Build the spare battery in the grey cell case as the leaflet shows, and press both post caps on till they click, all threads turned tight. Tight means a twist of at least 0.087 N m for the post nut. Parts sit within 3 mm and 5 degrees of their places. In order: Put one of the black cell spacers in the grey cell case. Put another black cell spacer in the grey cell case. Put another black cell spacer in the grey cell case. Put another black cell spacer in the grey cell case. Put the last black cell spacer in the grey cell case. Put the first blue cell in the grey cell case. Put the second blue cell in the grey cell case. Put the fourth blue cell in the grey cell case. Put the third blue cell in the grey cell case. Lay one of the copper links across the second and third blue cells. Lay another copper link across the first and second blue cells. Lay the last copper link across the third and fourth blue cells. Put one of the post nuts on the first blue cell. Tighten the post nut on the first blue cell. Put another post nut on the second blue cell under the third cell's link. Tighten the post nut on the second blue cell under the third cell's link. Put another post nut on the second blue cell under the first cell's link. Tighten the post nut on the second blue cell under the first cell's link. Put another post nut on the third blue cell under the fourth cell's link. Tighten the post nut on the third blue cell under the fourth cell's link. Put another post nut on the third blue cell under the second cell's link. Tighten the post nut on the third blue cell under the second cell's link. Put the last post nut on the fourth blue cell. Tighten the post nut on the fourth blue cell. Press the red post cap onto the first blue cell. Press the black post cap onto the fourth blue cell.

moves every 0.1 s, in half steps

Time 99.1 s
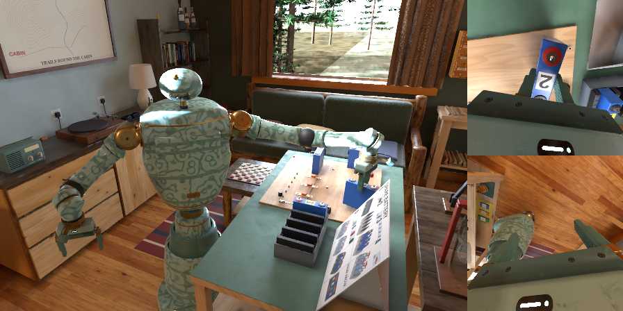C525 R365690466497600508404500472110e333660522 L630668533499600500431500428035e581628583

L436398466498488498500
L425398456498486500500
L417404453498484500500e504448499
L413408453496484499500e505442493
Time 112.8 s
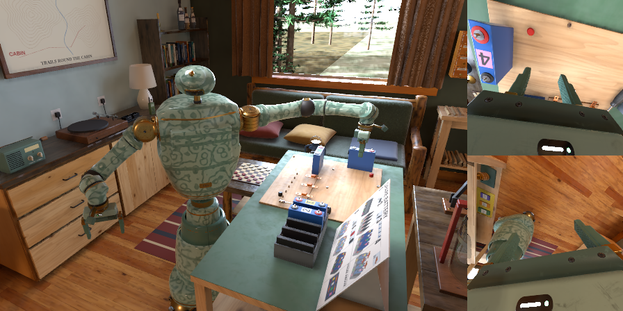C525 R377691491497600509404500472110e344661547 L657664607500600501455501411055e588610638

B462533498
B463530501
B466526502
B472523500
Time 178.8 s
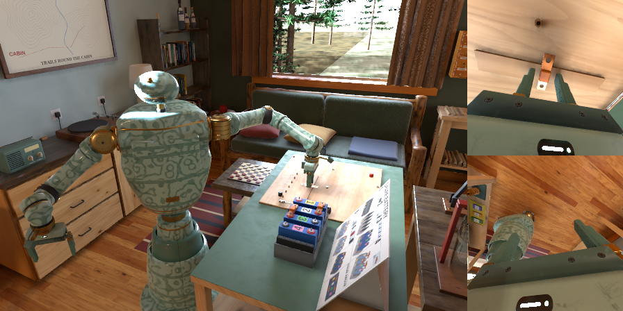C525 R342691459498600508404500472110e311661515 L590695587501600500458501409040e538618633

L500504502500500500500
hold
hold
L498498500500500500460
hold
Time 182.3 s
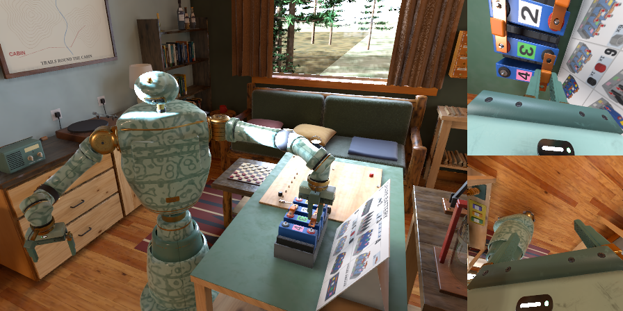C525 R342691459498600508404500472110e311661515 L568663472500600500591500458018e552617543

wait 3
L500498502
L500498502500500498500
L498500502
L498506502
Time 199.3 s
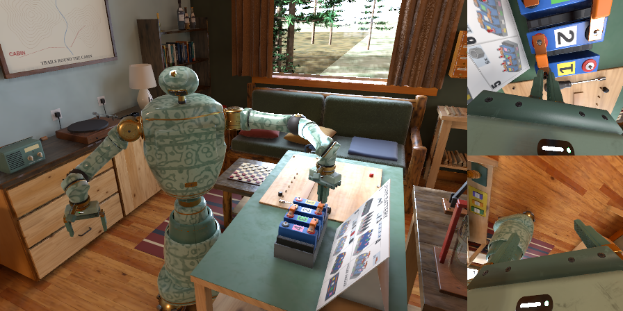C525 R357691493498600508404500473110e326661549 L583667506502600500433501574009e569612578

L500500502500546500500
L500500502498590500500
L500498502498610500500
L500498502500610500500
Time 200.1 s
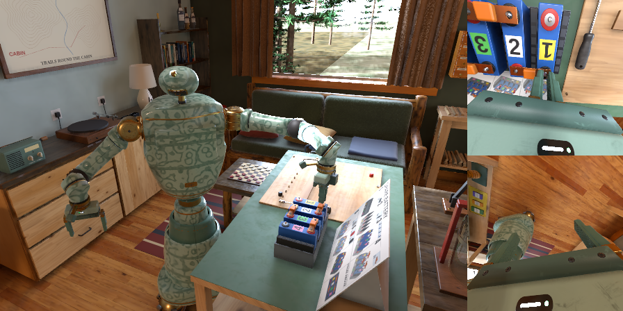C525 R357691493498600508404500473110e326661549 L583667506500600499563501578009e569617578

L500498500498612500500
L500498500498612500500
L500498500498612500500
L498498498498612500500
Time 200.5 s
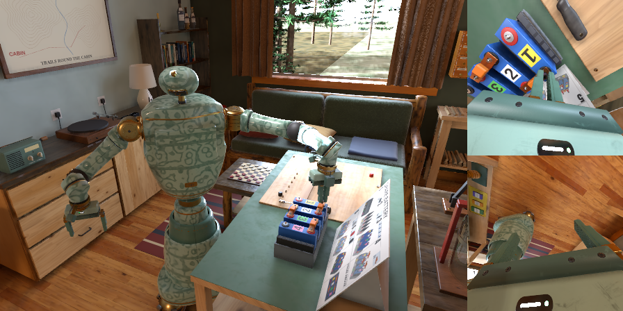C525 R357691493498600508404500473110e326661549 L583667506499600499600501508009e568620578

L498498500498612500500
L498498500498610500500
L498498500500610500500
L498498500500612498500e497504494
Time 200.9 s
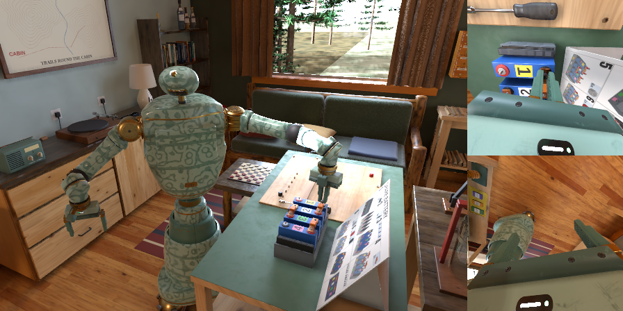C525 R357691493498600508404500473110e326661549 L583667506498600501575502434009e567622576

L498498500498612500500
L498498502498612500500
L498498502500610500500
L498498502500612500500
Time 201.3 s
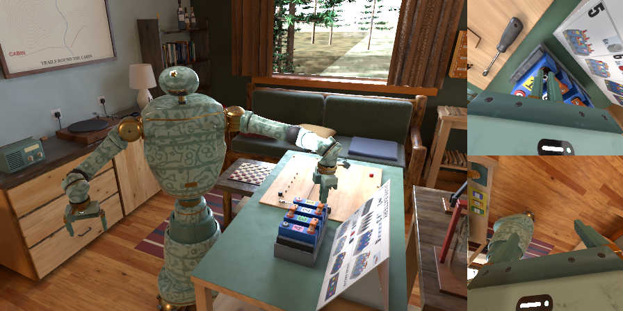C525 R357691493498600508404500473110e326661549 L583667506499600501503501400009e567624576

L498498502500610500500
L498498502500612500500
L498498502500612500500
L498498502500612500500
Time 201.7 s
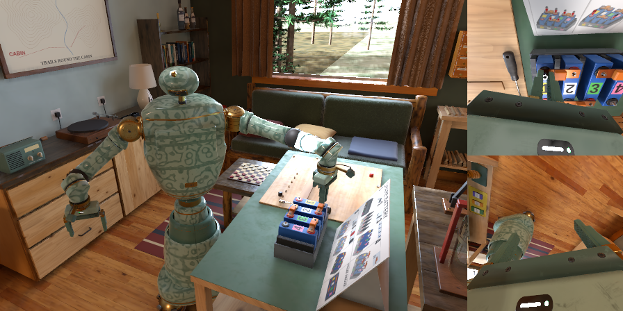C525 R357691493498600508404500473110e326661549 L583667506500600501430501428009e566627574

L498498502500612500500
L500496502500604500500
L500494502500566500500
L500492502
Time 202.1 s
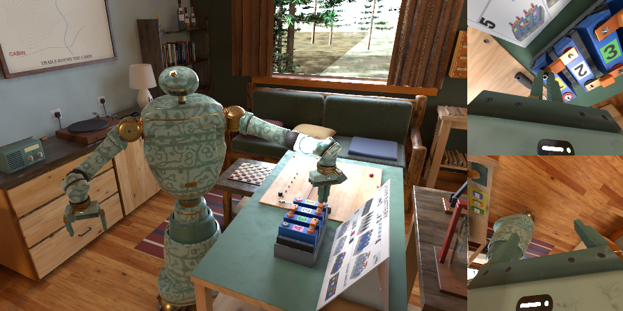C525 R357691493498600508404500473110e326661549 L583667506501600501402501480009e565630574

hold
hold
L500496502
hold
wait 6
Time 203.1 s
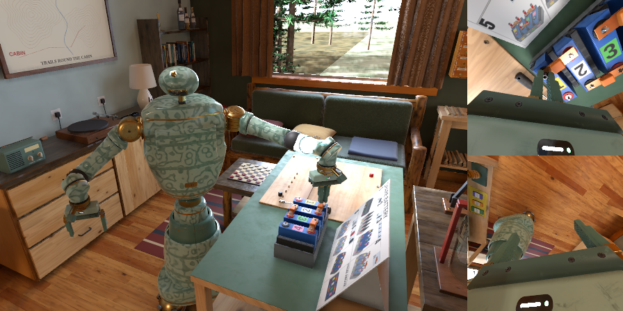C525 R357691493498600508404500473110e326661549 L583667506501600501402501480009e565630574

L500496502500500500510
L500496502500500500503
L500494502
L500488502
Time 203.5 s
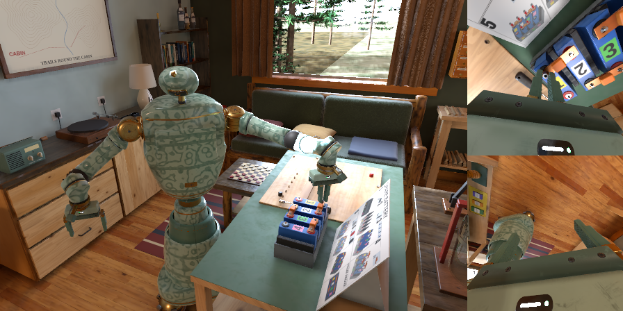C525 R357691493498600508404500473110e326661549 L583666506501600501402501480012e565630574

L500484502500492500500
L500488502500454500500
L498494500500412500504
L498498500500392500500
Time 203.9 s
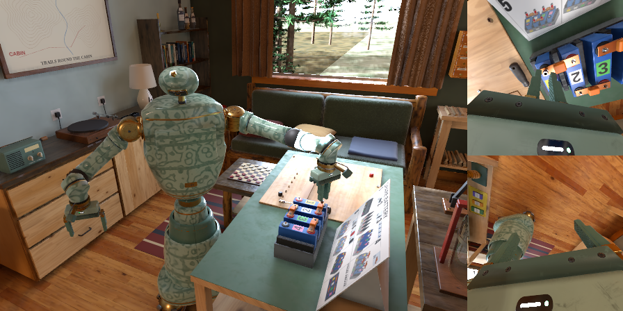C525 R357691493498600508404500473110e326661549 L583664506501600501419501441016e566627574

L498498500500390500500
L500498502500390500500
L500498502500390502500
L500500502500390502500
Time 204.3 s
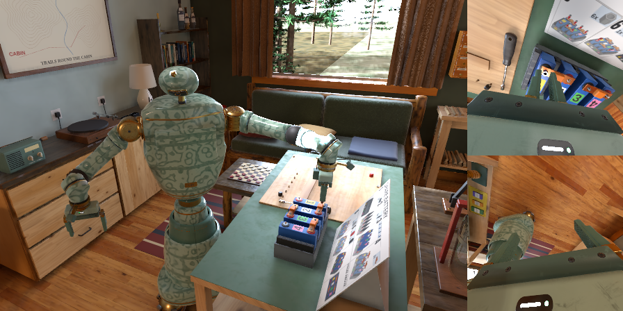C525 R357691493498600508404500473110e326661549 L583664506499600501486501401016e567624575

L498500500502390500500
L500500500502390500500
L498498500500388500500
L500498502500390502500
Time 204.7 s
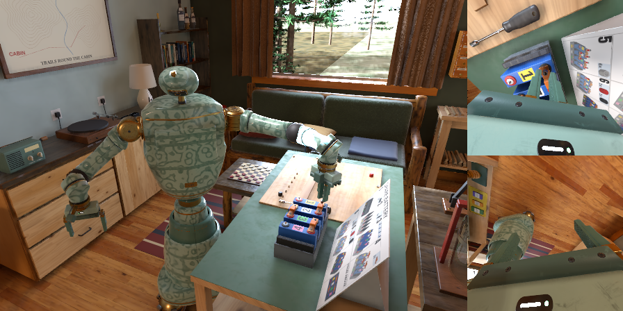C525 R357691493498600508404500473110e326661549 L583664506499600501561501421016e567621576

L500498502500392502500
L500500500500390500500
L498498500500388500500
L500498502500390500500
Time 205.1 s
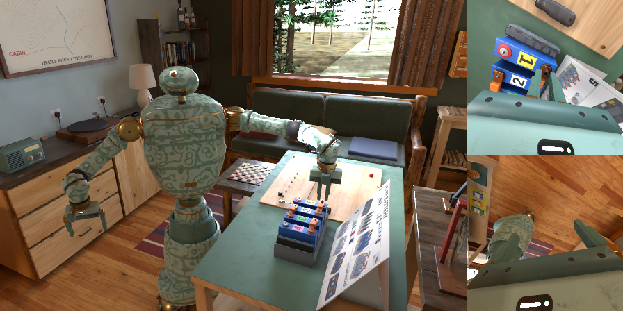C525 R357691493498600508404500473110e326661549 L583664506499600499599501489016e568619577

L500498502500388502500
L500500500502388502500
L500500500502390502500
L498500500500390500500
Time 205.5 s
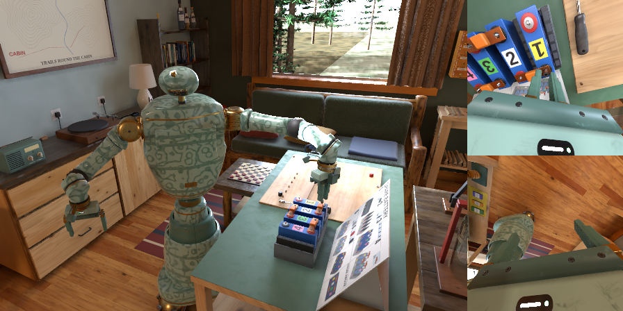C525 R357691493498600508404500473110e326661549 L583665506499600499577501564016e569616578

L500498502500390500500
L500498502500390500500
L500498500500390500500
L500500500500390500500
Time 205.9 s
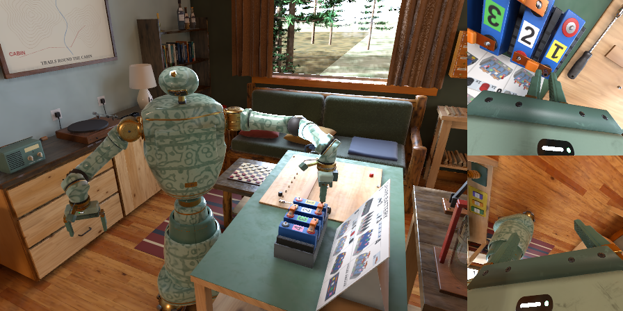C525 R357691493498600508404500473110e326661549 L583664506501600499507501600016e569614578

L500498502500390502500
L500500502500390502500
L500500502502398500500
L498508500502432500500
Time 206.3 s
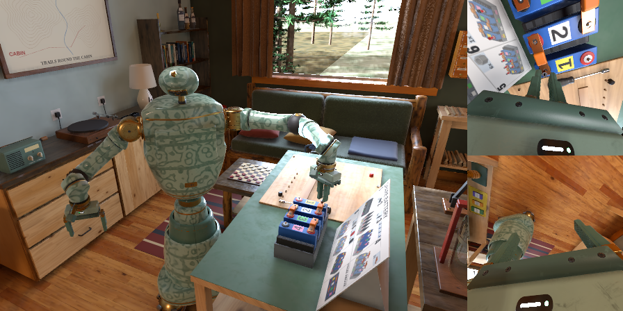C525 R357691493498600508404500473110e326661549 L583665506501600500437501578016e569612578

L498512500500466500500
L500510502
L502504502500498500500
hold
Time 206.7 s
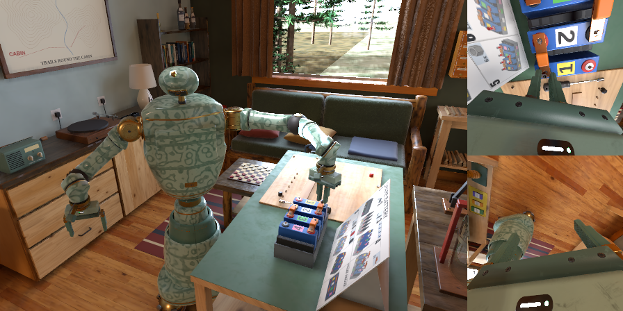C525 R357691493498600508404500473110e326661549 L583667506501600500431501572016e569612578

L498498500500500500484
hold
hold
hold
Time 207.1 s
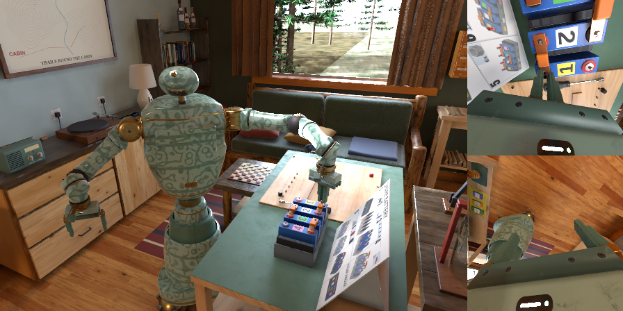C525 R357691493498600508404500473110e326661549 L583667506501600500431501572009e569612578

L500498502498510500500
L500498502498550500500
L500498502500590500500e500504502
L500498502500608500500
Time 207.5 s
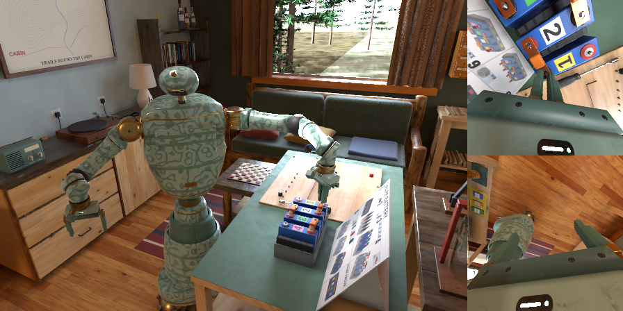C525 R357691493498600508404500473110e326661549 L583667506501600499467501595009e569613578

L500498500498610500500
L500498500498612500500
L500498500498610500500
L500498500498612500500
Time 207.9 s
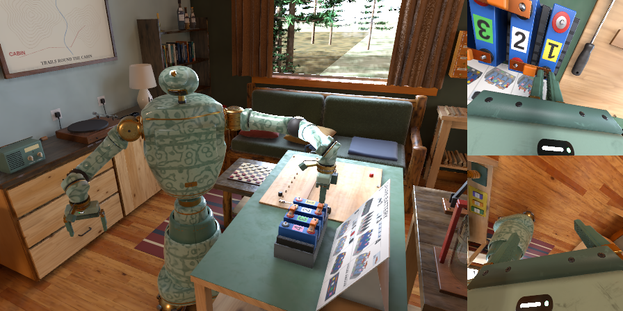C525 R357691493498600508404500473110e326661549 L583667506500600499546501589009e569615578

L500498500498612500500
L500498498498612498500
L498498498498612500500
L498498498498612500500
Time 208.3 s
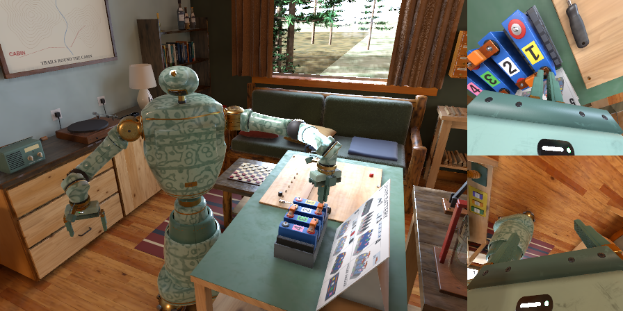C525 R357691493498600508404500473110e326661549 L583667506499600499596501527009e568618578

L498498498498614500500
L498498500498612500500
L498498500498612500500e499504496
L498498500498612500500
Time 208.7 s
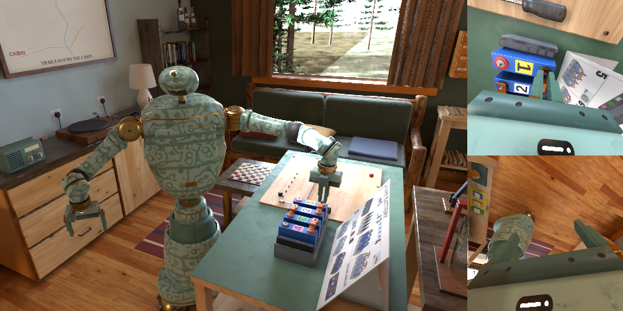C525 R357691493498600508404500473110e326661549 L583667506499600500586501449009e568620577

L498498500500610500500
L498498500500612500500
L498498502500614500500
L498498502498612500500
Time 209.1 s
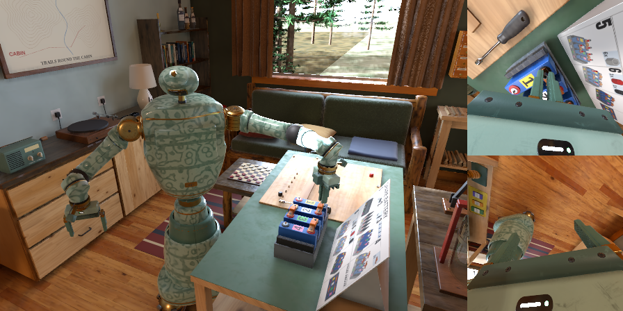C525 R357691493498600508404500473110e326661549 L583667506499600501522501402009e567623576

L498498502498614500500
L498498502500612500500
L498498502500610500500
L498496502500610500500
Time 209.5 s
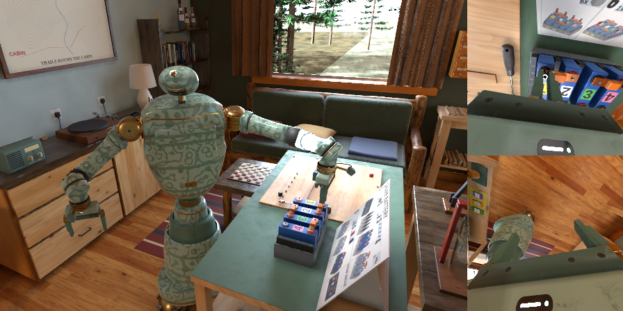C525 R357691493498600508404500473110e326661549 L583667506500600501444501417009e566626575

L498496502500610500500
L498496502500612500500
L498496502500604500500
L500496502500564500500
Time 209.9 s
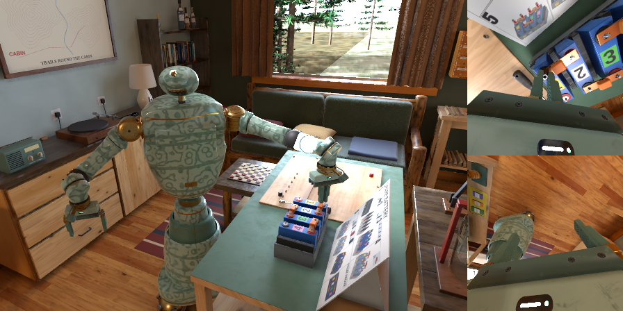C525 R357691493498600508404500473110e326661549 L583667506501600501403501478009e565629574

L500496502500522500510
L500496502500502498503
hold
L500500502500500500500
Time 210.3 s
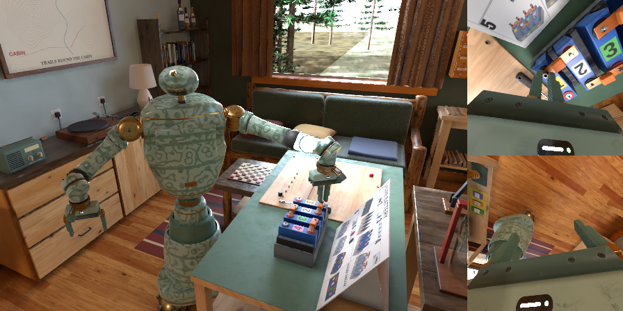C525 R357691493498600508404500473110e326661549 L583667506501600501402502481012e565629574

hold
hold
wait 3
L500492500
L500484500500492500500
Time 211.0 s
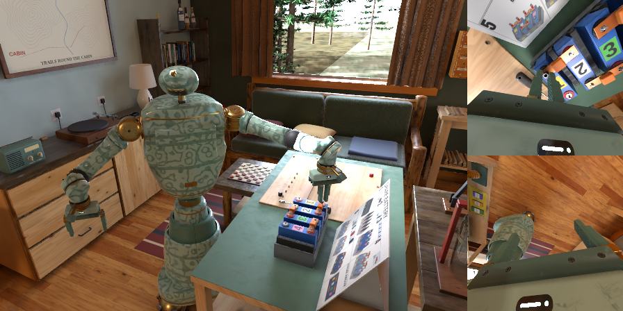C525 R357691493498600508404500473110e326661549 L583666506501600501402501481012e565629574

L498486502500454500500
L498496502500414500504
L500500502500394500500
L500498500500392500500
